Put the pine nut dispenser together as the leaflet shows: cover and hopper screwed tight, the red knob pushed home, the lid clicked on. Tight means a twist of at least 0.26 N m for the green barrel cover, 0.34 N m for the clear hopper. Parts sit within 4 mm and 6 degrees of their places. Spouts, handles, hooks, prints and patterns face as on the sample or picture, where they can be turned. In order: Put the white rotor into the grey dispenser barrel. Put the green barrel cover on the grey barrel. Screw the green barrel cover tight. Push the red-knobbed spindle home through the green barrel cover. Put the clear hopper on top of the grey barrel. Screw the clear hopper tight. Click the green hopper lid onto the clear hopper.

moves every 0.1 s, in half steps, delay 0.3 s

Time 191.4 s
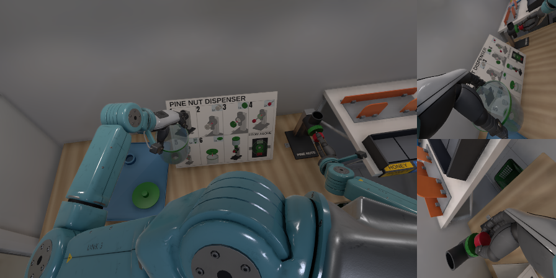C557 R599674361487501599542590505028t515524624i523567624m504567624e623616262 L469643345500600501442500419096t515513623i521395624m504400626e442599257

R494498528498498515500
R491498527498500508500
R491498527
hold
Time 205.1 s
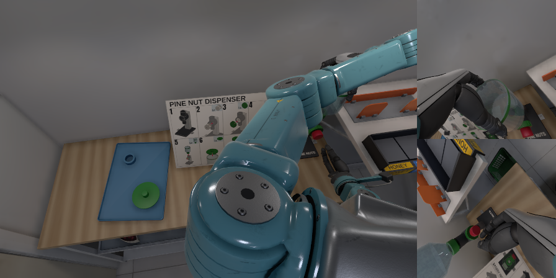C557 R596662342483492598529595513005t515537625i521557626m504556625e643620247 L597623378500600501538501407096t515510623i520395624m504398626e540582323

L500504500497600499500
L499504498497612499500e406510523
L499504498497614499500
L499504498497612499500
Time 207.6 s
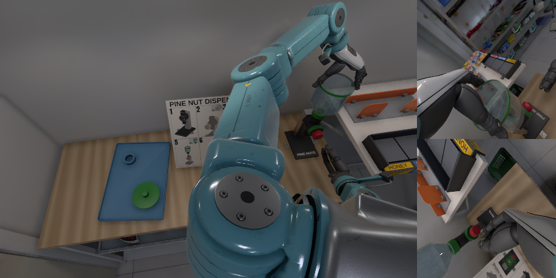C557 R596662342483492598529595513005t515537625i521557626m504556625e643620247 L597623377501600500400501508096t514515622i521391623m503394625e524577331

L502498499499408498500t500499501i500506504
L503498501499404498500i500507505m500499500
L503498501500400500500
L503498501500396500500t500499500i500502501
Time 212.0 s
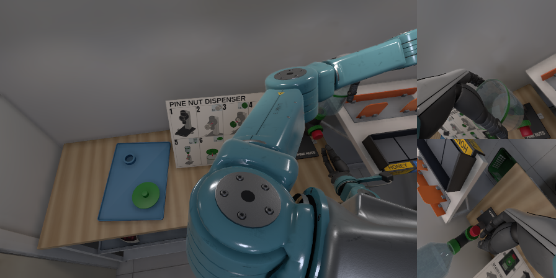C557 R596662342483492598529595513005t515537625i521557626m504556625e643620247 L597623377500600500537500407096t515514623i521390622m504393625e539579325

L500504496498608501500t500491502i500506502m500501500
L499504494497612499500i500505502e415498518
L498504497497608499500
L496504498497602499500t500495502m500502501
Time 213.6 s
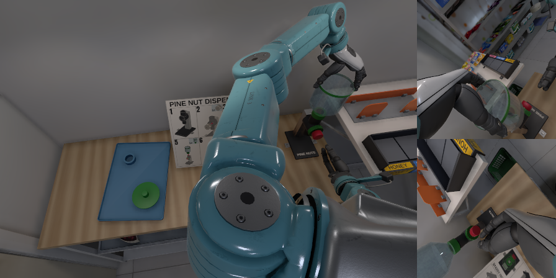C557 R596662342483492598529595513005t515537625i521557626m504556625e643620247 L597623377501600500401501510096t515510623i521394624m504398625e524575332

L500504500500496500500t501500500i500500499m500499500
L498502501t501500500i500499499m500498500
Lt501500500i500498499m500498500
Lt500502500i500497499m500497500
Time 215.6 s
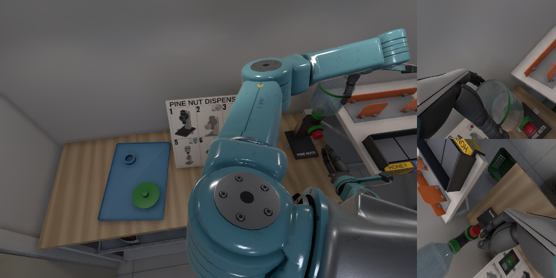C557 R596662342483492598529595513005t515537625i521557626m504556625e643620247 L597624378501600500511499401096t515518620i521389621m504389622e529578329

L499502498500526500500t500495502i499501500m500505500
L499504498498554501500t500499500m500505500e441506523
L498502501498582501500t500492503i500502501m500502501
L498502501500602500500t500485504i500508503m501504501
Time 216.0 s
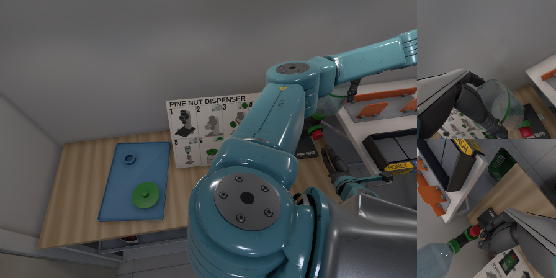C557 R596662342483492598529595513005t515537625i521557626m504556625e643620247 L597623378500600500536500407096t515514622i522394624m504395625e538577326

L497504499500612500500t500478505i500513504m501506501
L497504499500612500500t500478505i500514504m501507501e423494513
L498506501499602498500t499483504i499511503m500506500
L500506500499594498500e473488505
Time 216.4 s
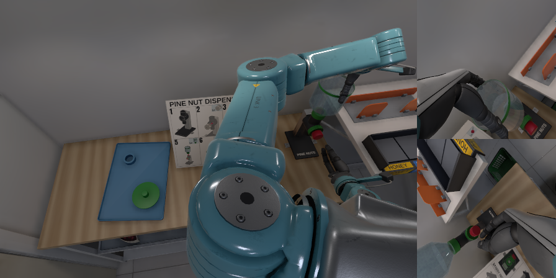C557 R596662342483492598529595513005t515537625i521557626m504556625e643620247 L597623377500600500493500400096t515513622i521393624m503396625e522578331

L498506501500590500500
L498504501500588500500i500511503m501507501
L498504501498584501500t500489503i500508503m501505501
L498504501498574501500t499497501i500502501m500501500
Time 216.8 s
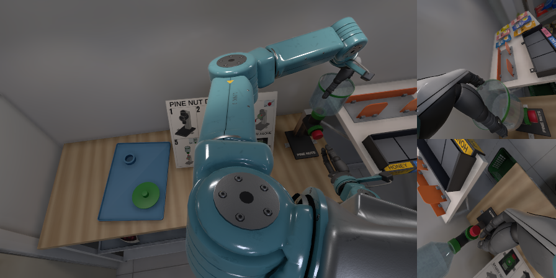C557 R596662342483492598529595513005t515537625i521557626m504556625e643620247 L597623377500600500420500440096t515510624i521394624m503396625e511576333

L500504500500558500500t499501500i499500500m500499500
L500504500500530500500t499501500i499500499m500499500
L500504500498502501500t499500500i500498499m500498500
L498504501498474501500t500501500i500495498m500497500
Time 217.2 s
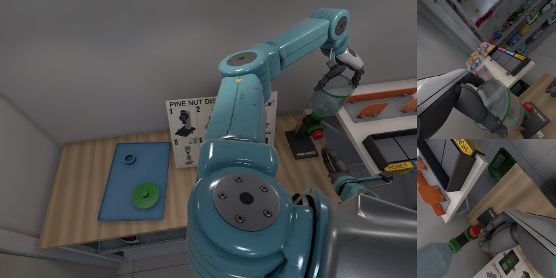C557 R596662342483492598529595513005t515537625i521557626m504556625e643620247 L596623377500600500400500496096t515511623i522393624m504396625e518575333

L497504502499452503500t500504498i500491495m500494498
L498504501500432500500t501508495i500491492m500493496
L502502499500420500500t500506497i500492492
L503500498499412498500t500502499i500497497
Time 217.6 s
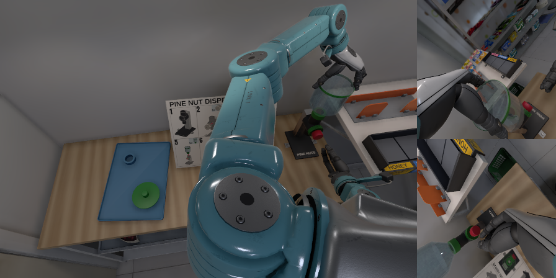C557 R596662342483492598529595513005t515537625i521557626m504556625e643620247 L597624377501600500400501501096t514514622i521391623m504394625e520575332

L504498500499408498500i500502502
L503498501500406500500t500499500i500505505
L501498502500398500500i500505503
L501498502502392499500t500499500
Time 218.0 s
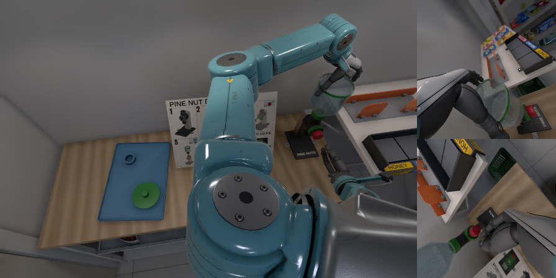C557 R596662342483492598529595513005t515537625i521557626m504556625e643620247 L596624377500600500414500449096t515520620i521382616m504387621e511576333

L501500502500388500500
L501500502500392500500t500495502i500504502m501503502e598492476
L503500501500412500500t500495503m501505503
L500500500501436502500i500504503
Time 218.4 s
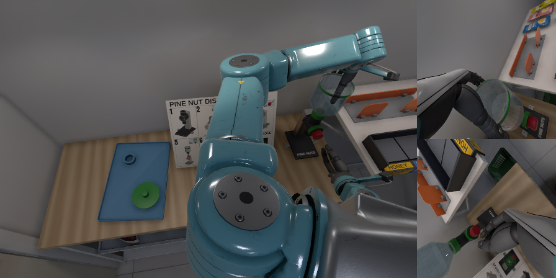C557 R596662342483492598529595513005t515537625i521557626m504556625e643620247 L597624377500600500470500405096t515519620i521388620m504387621e519577332

L499500498501466502500t500496502i500503502m500505502
L499500498500494500500t500494502i500505502m500505501
L500500500500524500500t501498501i500503501m500504501
L500502500498552501500i500500501m500504500
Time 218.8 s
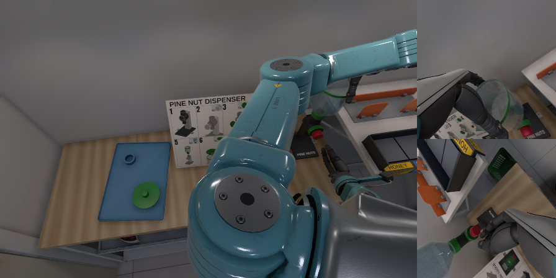C557 R596662342483492598529595513005t515537625i521557626m504556625e643620247 L597624378501600500529500404096t515515622i521391622m504390624e536576327

L498502501498580501500m500506500
L499502498500602500500t500498501m500501501e402502528
L499502498499612498500t500490503i500507502m500502501
L498502497497610499500t499482504i500511503m500504501
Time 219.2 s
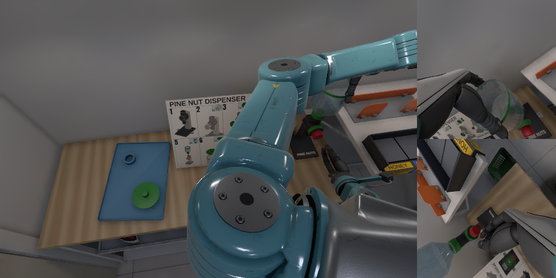C557 R596662342483492598529595513005t515537625i521557626m504556625e643620247 L597624377500600500520500402096t515514623i521392623m504396625e532576328

L498504497500602500500t499486503i500508502m500504500e449490508
L499506498500594500500t499493502i500505502m500502500
L497506499498590501500i500506502m500503500
L496504500497588502500t501494502i500504501m500502500
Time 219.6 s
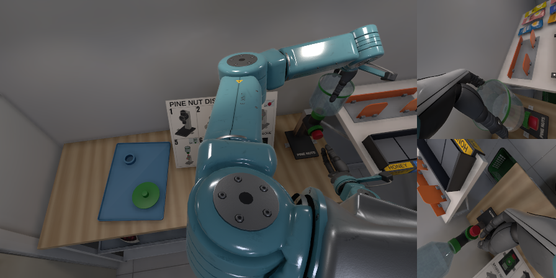C557 R596662342483492598529595513005t515537625i521557626m504556625e643620247 L597623377500600500446500416096t516512623i521393624m504397626e514576333

L498504501497584502500
L498504501498574501500
L500502500499560498500t499492502i500505502m500505501
L499502498499536498500t499490503i500507503m500506501
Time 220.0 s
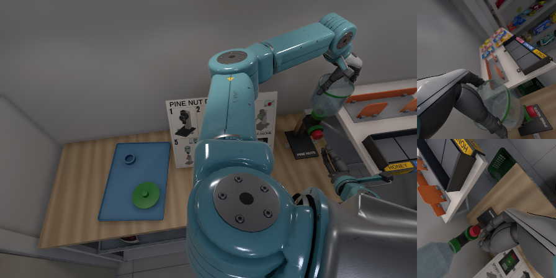C557 R596662342483492598529595513005t515537625i521557626m504556625e643620247 L597624377500600501406500467096t515512623i521394624m504396625e512575333

L499502498500514500500t499489503
hold
hold
hold
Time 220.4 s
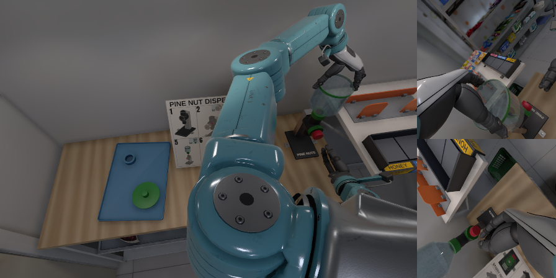C557 R596662342483492598529595513005t515537625i521557626m504556625e643620247 L597624377501600500400501509096t515512623i521394624m504396625e523574332

L500504500500496500500t500494502i500504501m500503500
Lt500501500i500501500m500501500
Li500499499m500499500
L500502500500498500500t500501500i500498499m500498500
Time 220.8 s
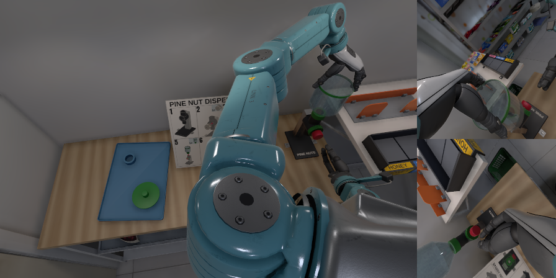C557 R596662342483492598529595513005t515537625i521557626m504556625e643620247 L597624377501600500401501510096t514512623i521394624m504396625e524574332

Lt501501500i500497499m500498500
L500502500500496500500t501502499i500496498m500497499
L500500500500476500500t501508496i500494497m500493497
L500500500500454500500t501506497i500497498m500494497
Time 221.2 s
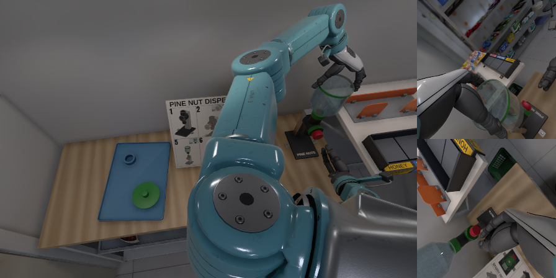C557 R596662342483492598529595513005t515537625i521557626m504556625e643620247 L596624377500600500400500509096t514514622i521392623m504394625e523574332

L500500500500434500500e441500508
L500500500500422500500
L502500499499416498500t500498500
L502500499499412498500
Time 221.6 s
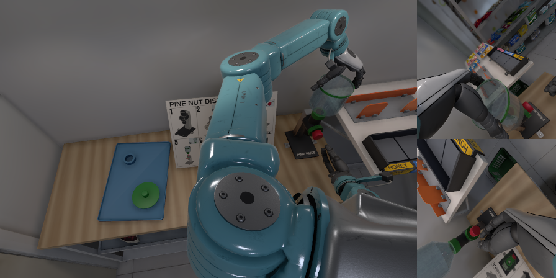C557 R596662342483492598529595513005t515537625i521557626m504556625e643620247 L596624377500600500400500492096t515520619i521387621m504389623e517575333

L503498501499408498500
L503498501500402500500
L501500502500394500500
L502500503500388500500
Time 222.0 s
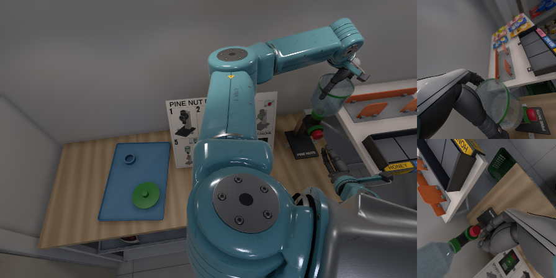C557 R596662342483492598529595513005t515537625i521557626m504556625e643620247 L596624377500600500428500431096t515518620i521388620m504387622e511574334

L502500503500388500500t500499501i500502501m500503501
L502500499501408502500t500496503i500505503m500505503
L499500498501432502500m500505503
L499500498500460500500t500495503i500505503m500505502
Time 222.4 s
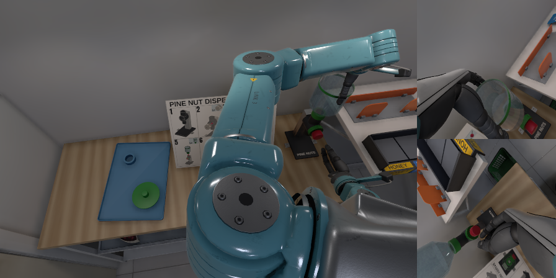C557 R596662342483492598529595513005t515537625i521557626m504556625e643620247 L597624378501600499496499400096t515518619i521388620m504387622e522575332

L499500498500488500500t500493503i500505503m500506501
L500502500500520500500i500501500m500505500
L500502500500546500500t500499500m500505500
L499504498498574501500m500505500e423504527
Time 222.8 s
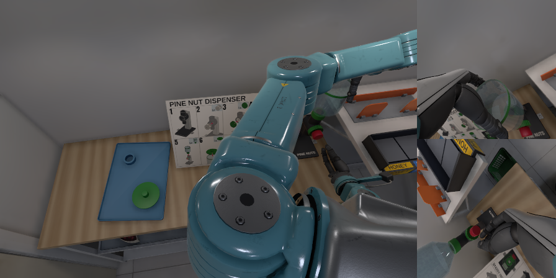C557 R596662342483492598529595513005t515537625i521557626m504556625e643620247 L597624378501600500538500407096t515514622i522392623m504394625e537574327

L499504498498598501500m500501500
L498504497498610501500t500492502i500506502m500501500
L497504495498612501500e416500513
L498504497497606499500m500502501e440490509
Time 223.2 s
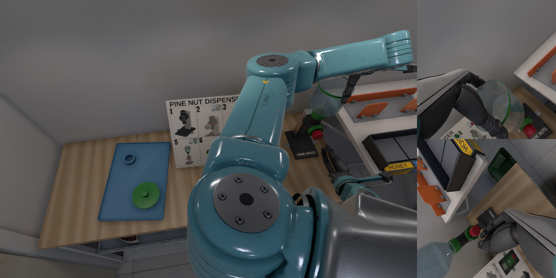C557 R596662342483492598529595513005t515537625i521557626m504556625e643620247 L597624378500600500499500400096t515513622i521393624m504399625e528575330

L496506498497596499500t499494502
L496504498497588499500
L496506500498584501500
L496506500498584501500t499492502i500506502m501503500
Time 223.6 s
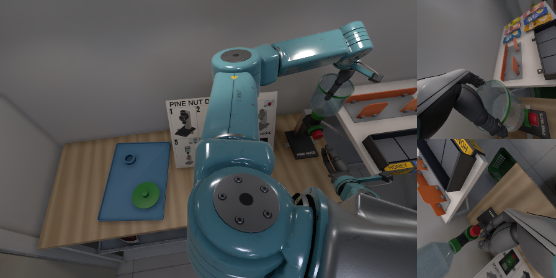C557 R596662342483492598529595513005t515537625i521557626m504556625e643620247 L597624377500600501429501430096t515512623i521394624m504398625e512574334

L496506500498578501500t498490502
L496506500500568500500i500507502m501503500
L498504497500550500500t487490502i503509503m502503500
Lt479489502i507510503m503504500
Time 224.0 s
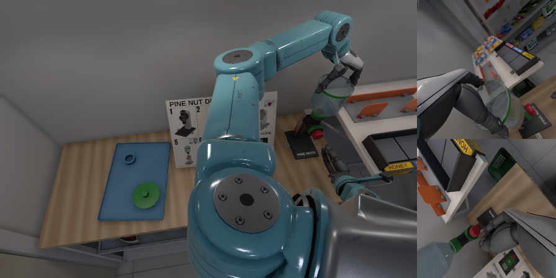C557 R596662342483492598529595513005t515537625i521557626m504556625e643620247 L597624378500600500402500482096t519512623i520393624m503399626e514575334

Lt475488503i509510504
L495506492t474486503i510510504
L495506492500516500500t474484503m505503500
hold
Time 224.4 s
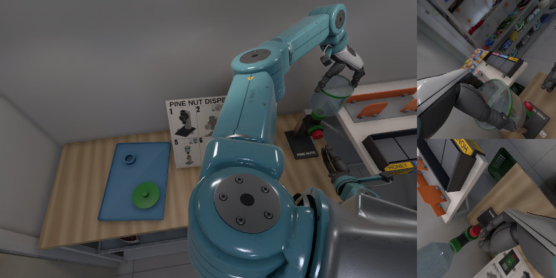C557 R596662342483492598529595513005t515537625i521557626m504556625e643620247 L597624378501600500400501504096t533511623i515395624m502401626e523574332

L496506493500516500500t473482503i509512504m505505501
Lt472481503
hold
Lm505506500
L497504492500514500500
L497504495500510500500t486487504i506509503m504504500
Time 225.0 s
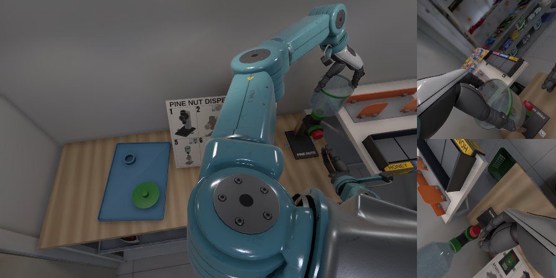C557 R596662342483492598529595513005t515537625i521557626m504556625e643620247 L597624378500600500400500503096t532511623i517395624m503400626e523574332

L498502497500508500500t494496502i502502501m501501500
L496500498500508500500t500499500i499499500m499499500
L496498498499508498500t499500500i499498499m499498500
L497496499499506498500t499502499i500498499m499498500
L499496498500504500500t498503499i501497499m500497501
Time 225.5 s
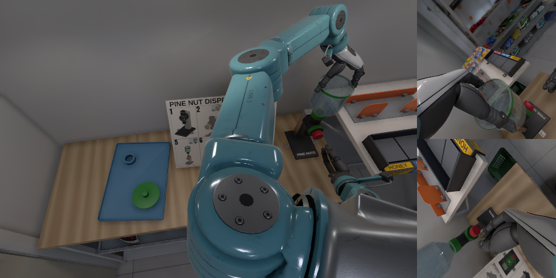C557 R596662342483492598529595513005t515537625i521557626m504556625e643620247 L597624379500600500400500500096t533512623i518395624m504400626e522574332

Lt494508496i502493496m500491497
Lt489510495i504487492m501489494
L500496500t489507497i504491495m501491495
L500492500t492503499i503499498
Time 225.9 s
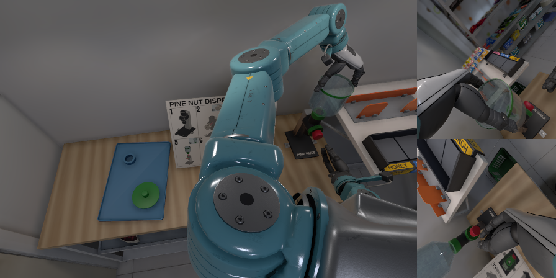C557 R596662342483492598529595513005t515537625i521557626m504556625e643620247 L597623379500600500400500502096t533513622i516393623m502397626e522574332

L498486501500502500500t495500500
L494476501500504500500e495482503
L485470507500502500500t495502499i500503502m501503502
L471470518500494500500t496496502i500508505m501509504
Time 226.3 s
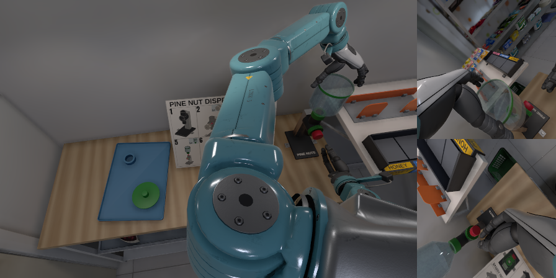C557 R596662342483492598529595513005t515537625i521557626m504556625e643620247 L597622378500600500400500503096t521522618i520383618m503386621e522573332

L457478529500484500500t497490505i500511506m500512504
L444490539500472500500t499488506i500512505m500511503
L437504542500464500500t500488504i500512502m500509501
L432514531500462500500t500488502i500510501m500511500
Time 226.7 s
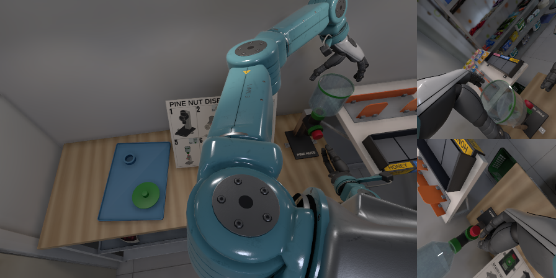C557 R596662342483492598529595513005t515537625i521557626m504556625e643620247 L593617380500600500400500503096t516522618i521388621m504389623e519570334

L429520514500462500500i500511500m500512500e412508499
L427528493500462500500t500492500i500511500m500512500
L427532477500462500500t500490500i500510500m500512500
L428534467499460498500t500488500i500510500m500512500
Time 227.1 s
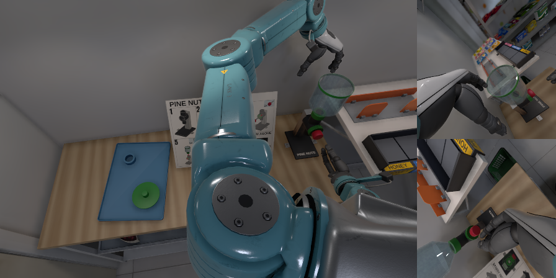C557 R596662342483492598529595513005t515537625i521557626m504556625e643620247 L581617388500600500402500479087t515506624i521404626m504403625e507571335

L427534463499460498500t500488500i500511500m500506500
L426536461498462501500t500489500i500504500m500505500
L427536463498462501500t500501500m500501500
L428536465500460500500t501497499i500504499m500504499
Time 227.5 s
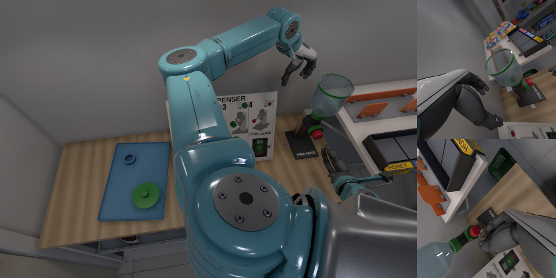C557 R596662342483492598529595513005t515537625i521557626m504556625e643620247 L565623385500600501412501452061t515494624i521417626m504419625e486573332

L428534465499460498500t500498500i500503500m500502500
L427534463499460498500t500495500
L426536464500460500500i500502500
L426536464498460501500t501490499i500507499m500503499
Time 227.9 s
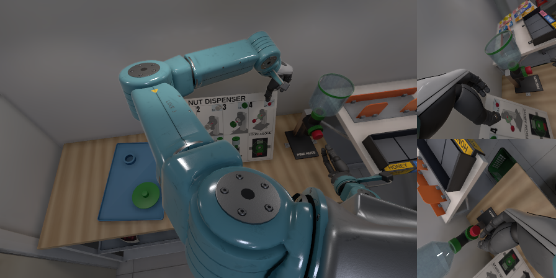C557 R596662342483492598529595513005t515537625i521557626m504556625e643620247 L549631377500600501429500429049t515487624i521423625m504424625e469574324

L428534465498462501500t500498500i500501500m500501500
L428534465500462500500i501497500m500499500
L427536466500460500500
L426536464498460501500i500498500
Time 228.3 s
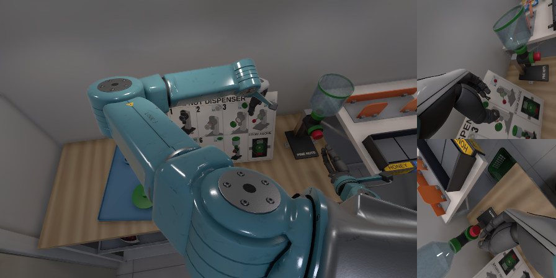C557 R596662342483492598529595513005t515537625i521557626m504556625e643620247 L534638369500600501453501412039t515481624i521428625m504426625e457575316

L427536463498460501500
L428536465500460500500
L428536465500460500500
L426534464500462500500
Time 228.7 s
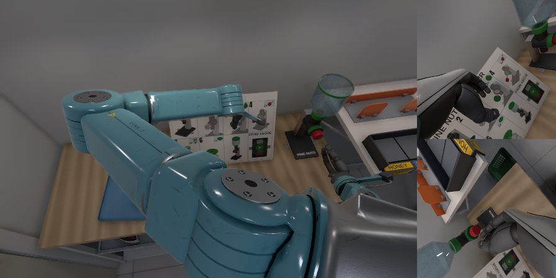C557 R596662342483492598529595513005t515537625i521557626m504556625e643620247 L518646362500600500480500402041t515481624i521425625m504425625e449574308

L426534464500462500500
L426536464500460500500
L427536463498460501500
L426536464498460501500
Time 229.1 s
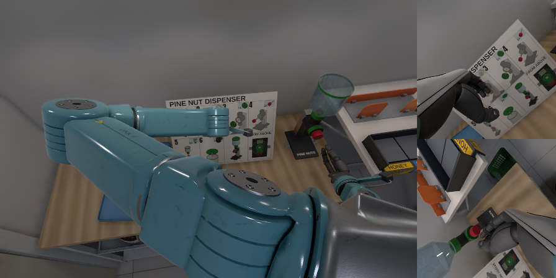C557 R596662342483492598529595513005t515537625i521557626m504556625e643620247 L504652355500600500505500400041t515481624i521425625m504425625e444572302

L428536465500462500500
L426536464500462500500
L426534464500460500500
L427534463500460500500
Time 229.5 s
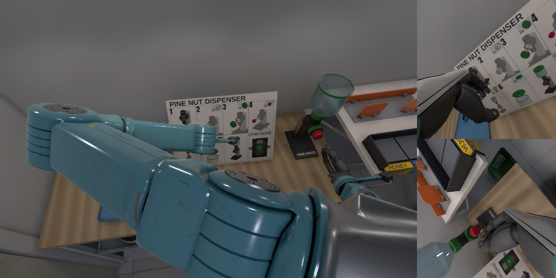C557 R596662342483492598529595513005t515537625i521557626m504556625e643620247 L488660348500600500533500406041t515481624i521425625m504425625e441571298

L427536463498460501500
L427536466498462501500
L427534466500462500500
L427534463500460500500
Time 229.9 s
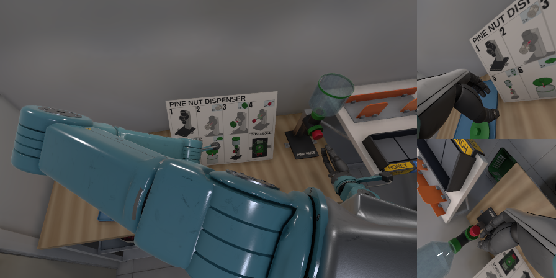C557 R596662342483492598529595513005t515537625i521557626m504556625e643620247 L471668339500600501562500421041t515481624i521425625m504425625e439569295

L427536463501460502500
L428536465501462502500
L429534466498462501500
L435530468498466501500
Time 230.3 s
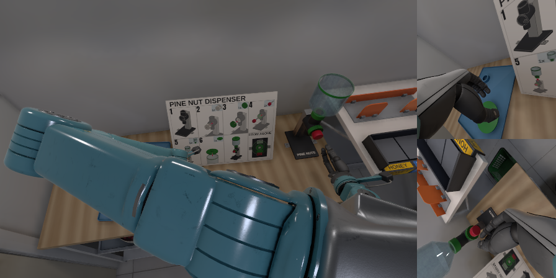C557 R596662342483492598529595513005t515537625i521557626m504556625e643620247 L455676332500600500582500442041t515481624i521425625m504425625e439569294

L445524473500472500500
L461518479500480500500
L476512489500486500500
hold
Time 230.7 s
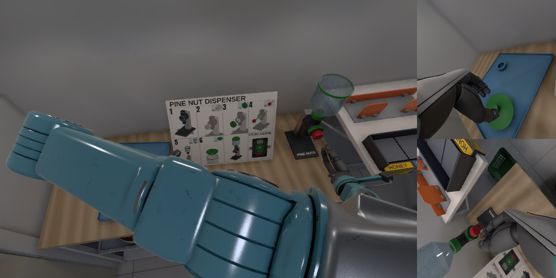C557 R596662342483492598529595513005t515537625i521557626m504556625e643620247 L440683325500600500594500467041t515481624i521425625m504425625e439572293

hold
L502500499
hold
hold
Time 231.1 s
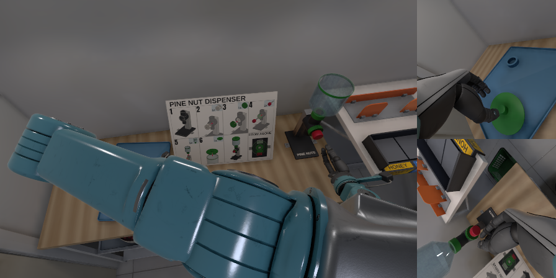C557 R596662342483492598529595513005t515537625i521557626m504556625e643620247 L434686322500600500597500477041t515481624i521425625m504425625e439573293

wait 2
L500510500
L499524503e510522508
L499544503e517538513
L500556504t500497500i500503500m500502500e523548514
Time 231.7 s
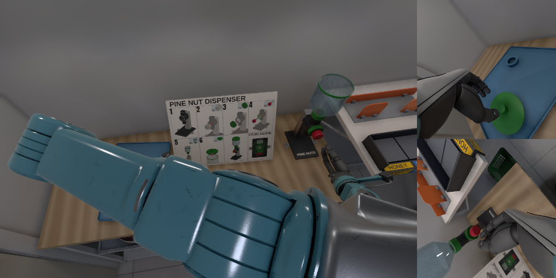C557 R596662342483492598529595513005t515537625i521557626m504556625e643620247 L434686322500600500597500477041t515481624i521425625m504425625e439573293

L501554502i500502500m500501500
L501544502t500490498i500506499m500503499
L500528500t500496500i500504500m500504500
L500514500t500497500i500504500
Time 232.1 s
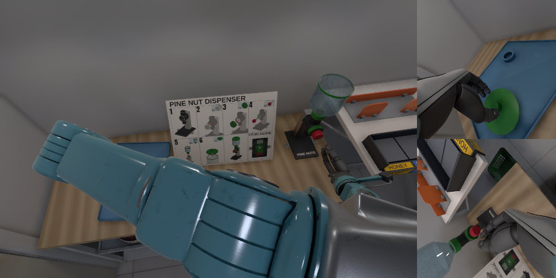C557 R596662342483492598529595513005t515537625i521557626m504556625e643620247 L434695322500600500597500477038t515480624i521427625m504426625e442580295

Lt500499501i500503501m500504501
Lt500498500i500504500m500504500
Lt500497500i500505500m500505500
Lt500496500i500506500m500505500
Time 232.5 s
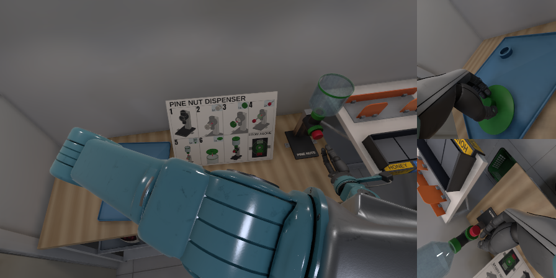C557 R596662342483492598529595513005t515537625i521557626m504556625e643620247 L434701322500600500597500477028t515474624i521432625m504430625e445585296

Li500505500m500505500
Lt500496500i500505500m500505500
Lt500501500i500506500m499500500
Lt500494498i500504498m500502499
